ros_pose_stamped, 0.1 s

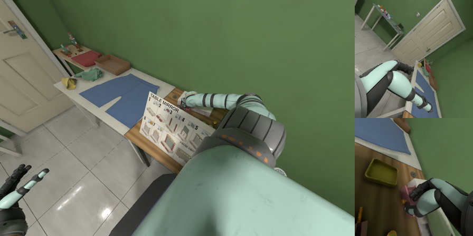R 383 -568 78, 2 -2 -100, 78 -63 2, 20, tips 13 23 104, 18 55 105, 4 56 105. L 407 108 363, 48 -88 1, -84 -46 29, 81, tips 13 10 103, 18 -89 104, 3 -89 105. Base. Head -51 50. Camera 63 -61 713, 36 -50 -79, -78 -63 4
right_pose: {position: {x: 0.3831, y: -0.5677, z: 0.0783}, orientation: {x: 0.903, y: 0.430, z: 0.003, w: 0.011}}
right_gripper: {position: 0.0204}
right_thumb: {thumb_x: 0.0132, thumb_y: 0.0225, thumb_z: 0.1041}
right_index: {index_x: 0.0176, index_y: 0.0553, index_z: 0.1050}
right_middle: {middle_x: 0.0038, middle_y: 0.0557, middle_z: 0.1050}
left_pose: {position: {x: 0.4071, y: 0.1081, z: 0.3627}, orientation: {x: 0.651, y: -0.264, z: 0.552, w: 0.448}}
left_gripper: {position: 0.0806}
left_thumb: {thumb_x: 0.0127, thumb_y: 0.0103, thumb_z: 0.1033}
left_index: {index_x: 0.0178, index_y: -0.0890, index_z: 0.1043}
left_middle: {middle_x: 0.0034, middle_y: -0.0895, middle_z: 0.1053}
base: {forward: 0.0000, left: 0.0000, turn_left: 0.000}
head: {pan: -0.893, tilt: 0.877}

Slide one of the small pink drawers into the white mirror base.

right_pose: {position: {x: 0.3830, y: -0.5586, z: 0.0775}, orientation: {x: 0.865, y: 0.501, z: 0.003, w: 0.004}}
right_gripper: {position: 0.0206}
right_thumb: {thumb_x: 0.0132, thumb_y: 0.0224, thumb_z: 0.1036}
right_index: {index_x: 0.0176, index_y: 0.0550, index_z: 0.1050}
right_middle: {middle_x: 0.0038, middle_y: 0.0558, middle_z: 0.1049}
left_pose: {position: {x: 0.4071, y: 0.1082, z: 0.3627}, orientation: {x: 0.651, y: -0.264, z: 0.552, w: 0.449}}
